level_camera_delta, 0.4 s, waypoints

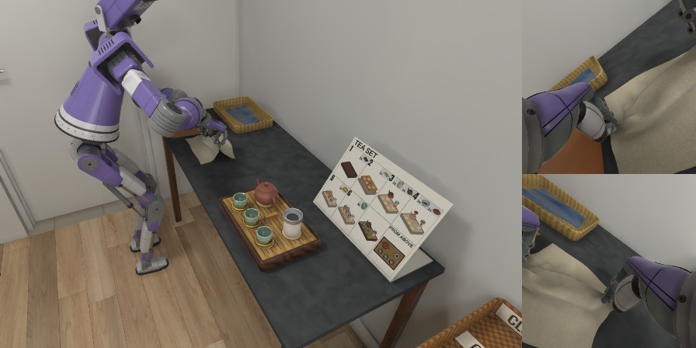R -172 798 1343, 0 100 0, 90 0 44, 0, tips 11 50 118, 20 38 121, 3 57 124, -13 47 121. L -259 845 1513, 1 100 1, -89 2 -45, 0, tips 15 -37 123, 22 -48 125, 4 -45 124, -12 -47 122. Base. Camera 1636, 2 59 81, 100 -3 0

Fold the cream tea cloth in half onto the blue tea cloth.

R500500500t508521487i498486491m501492496r500500501 L498482500500500501500t506463479i495525485m502510494 B500500500
